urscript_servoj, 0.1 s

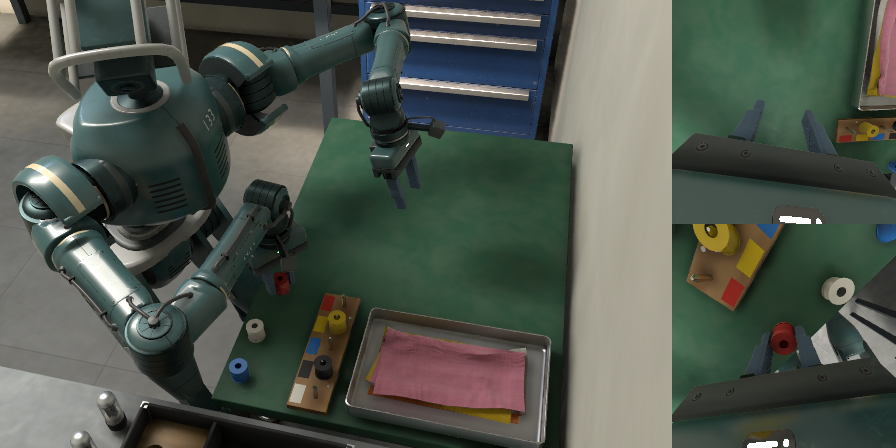R joints 84 13 -88 119 85 -93 121, 292 14 59, 0 0 -100, -26 -97 0, 31. L joints 104 68 -90 127 -93 91 -111, 402 269 153, 26 4 -96, 18 -98 1, 54. Torso joints 328. Base. Camera 967 -572 1076, -47 53 -70, 78 62 -6
servoj([1.4715, 0.2296, -1.5428, 2.0799, 1.4908, -1.6210, 2.1088]) # right
rq_move(183) # right
servoj([1.8081, 1.1816, -1.5750, 2.2190, -1.6177, 1.5884, -1.9323]) # left
rq_move(130) # left
set_torso([0.328])
set_base([0.000, 0.000, 0.0000])

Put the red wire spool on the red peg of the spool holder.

servoj([1.5019, 0.2179, -1.5023, 2.0471, 1.5375, -1.6477, 2.1050]) # right
rq_move(192) # right
